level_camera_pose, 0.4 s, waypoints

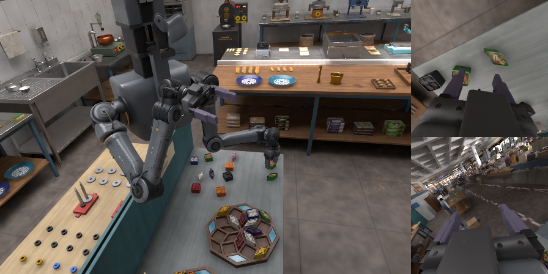R 23 367 706, 79 8 -60, -60 26 -76, 94. L 313 1069 1277, 0 100 -1, -75 -1 -67, 65. Base. Camera 1143, -5 55 83, 100 8 0
R506592427579508440440526424094 L578767569500600499425499433065 B500500500

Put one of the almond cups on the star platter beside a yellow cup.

L581769584500600500427500432065
